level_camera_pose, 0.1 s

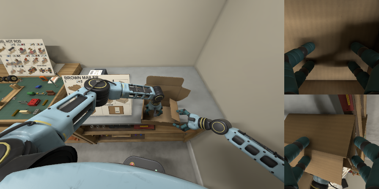R 232 581 256, -58 68 46, -36 29 -89, 70, tips 19 -43 131, 19 43 131, -19 44 131, -19 -46 131. L 84 635 335, 0 100 0, -100 0 9, 56, tips 19 38 131, 19 -34 131, -19 -39 131, -19 37 131. Base. Camera 1432, 0 78 62, 100 0 0
R558645314442568546464529411070t500500500i500500500m500500500r500500500 L521659334500600500400500509056t500500500i500500500m500500500r500500500 B500500500

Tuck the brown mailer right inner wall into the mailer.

R557647315449575542469529410070r500506501 L521662334499600500400499510055t500495500i500495501m500499501r500501500
